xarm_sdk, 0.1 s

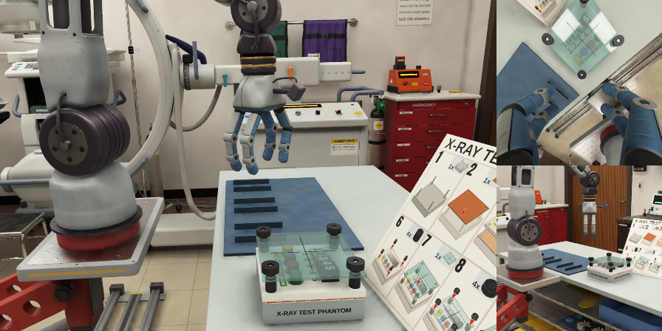R 601 -80 227, 0 0 -100, -69 -73 0, 69, tips 19 -43 146, 18 43 147, -18 42 147, -18 -42 147. Base. Camera 540 -774 405, 5 96 -26, 100 -6 -3
arm.set_servo_cartesian([600.6, -80.1, 227.5, -179.8, -0.2, -43.5])
arm.set_gripper_position(467)
arm.move_thumb(18.5, -42.7, 146.5)
arm.move_index(18.4, 42.7, 146.6)
arm.move_middle(-18.4, 42.4, 146.6)
arm.move_ring(-18.4, -42.3, 146.5)
base.move(0.0, 0.0, 0.0)

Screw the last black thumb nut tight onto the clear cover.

arm.set_servo_cartesian([597.5, -80.6, 230.1, -179.9, 0.0, -43.6])
arm.set_gripper_position(471)
arm.move_thumb(18.5, -42.6, 146.6)
arm.move_index(18.4, 42.6, 146.7)
arm.move_middle(-18.4, 42.7, 146.6)
arm.move_ring(-18.4, -42.7, 146.5)
base.move(0.0, -0.2, 0.0)
